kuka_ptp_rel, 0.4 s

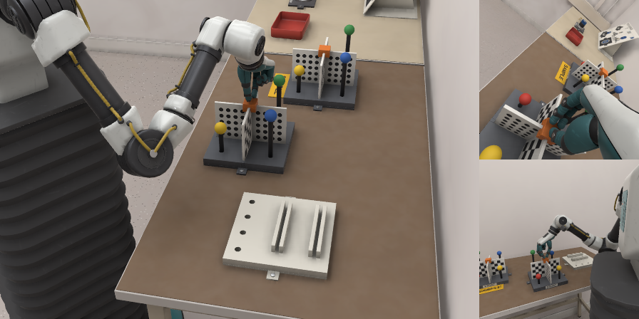R joints 10 31 122 51 -91 -13, 437 -262 155, -1 2 -100, 79 61 0, 3, tips 16 38 124, 23 56 125, 6 57 124, -10 40 66, -21 39 59. Torso joints 431. Base. Camera -346 -1236 901, 49 63 -60, 78 -62 -3

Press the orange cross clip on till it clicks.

PTP_REL {A1 -0.44, A2 -0.44, A3 -0.56, A4 -0.49, A5 0.57, A6 -0.75}
GRIP(6.7)
